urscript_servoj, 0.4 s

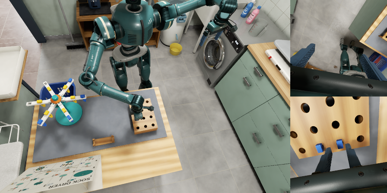R joints 72 40 -78 83 -104 89 -32, 524 -232 120, -1 0 -100, 96 -28 -1, 34. L joints 139 53 -110 93 120 -109 39, 414 301 463, 0 0 -100, 0 -100 0, 110. Torso joints 481. Base. Camera 847 -429 1070, -39 29 -87, 49 87 7
servoj([1.2501, 0.7055, -1.3584, 1.4500, -1.8078, 1.5462, -0.5663]) # right
rq_move(177) # right
servoj([2.4264, 0.9276, -1.9144, 1.6152, 2.0884, -1.9049, 0.6869]) # left
rq_move(0) # left
set_torso([0.481])
set_base([0.000, 0.000, 0.0000])

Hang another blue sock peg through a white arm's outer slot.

servoj([1.2288, 0.6990, -1.3667, 1.4242, -1.8214, 1.5165, -0.5810]) # right
